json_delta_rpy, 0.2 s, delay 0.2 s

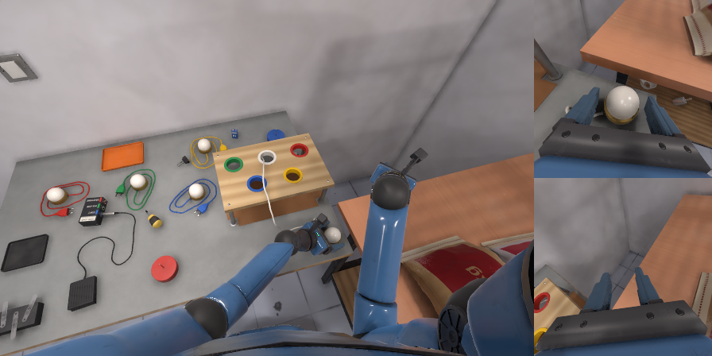R 491 -430 1130, 61 -54 -57, -68 -74 -3, 42. L 426 -282 882, 24 -79 -57, -96 -30 0, 80. Base. Head -8 55. Camera 102 -11 1733, 57 -8 -82, -14 -99 0

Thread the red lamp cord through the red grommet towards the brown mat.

{"right": {"position": {"x": 12.7, "y": 22.9, "z": 4.8}, "rotation": {"roll": 11.2, "pitch": -7.3, "yaw": -5.3}, "grip": 0.87}, "left": {"position": {"x": -6.5, "y": 16.3, "z": 43.4}, "rotation": {"roll": 0.9, "pitch": -6.4, "yaw": -4.4}}}
